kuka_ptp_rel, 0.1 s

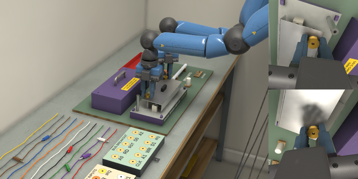R joints -2 10 94 0 -104 -92, 497 -202 110, 0 0 -100, 100 7 0, 23. L joints -26 38 50 0 -88 92, 591 -37 110, 0 0 -100, 91 -41 0, 23. Torso joints 819. Base. Camera 788 1435 873, -9 -89 -45, -100 8 2

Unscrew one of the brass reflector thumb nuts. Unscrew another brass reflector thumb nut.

R: PTP_REL {A1 0.01, A2 0.00, A3 0.01, A4 -0.01, A5 -0.01, A6 -12.13}
R: GRIP(0.0)
L: PTP_REL {A1 -0.01, A2 0.51, A3 -0.92, A4 0.00, A5 -0.06, A6 12.76}
L: GRIP(0.3)
